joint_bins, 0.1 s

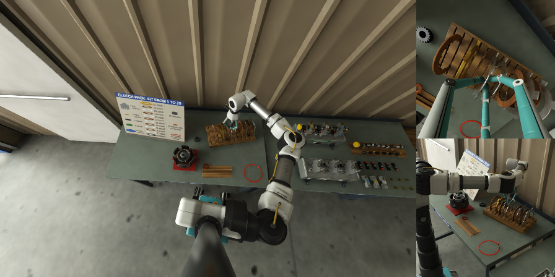R joints 85 22 -92 67 -93 84 -66, 617 -45 133, 0 0 -100, 36 -93 0, 6, tips 0 -9 199, 8 4 199, -8 5 199. Torso joints 463. Base. Camera 40 6 1116, 41 9 -91, 20 -98 0

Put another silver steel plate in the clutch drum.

128 128 128 128 128 128 128 0 128 130 128 127 128 128 128 128 128 128 128 128 128
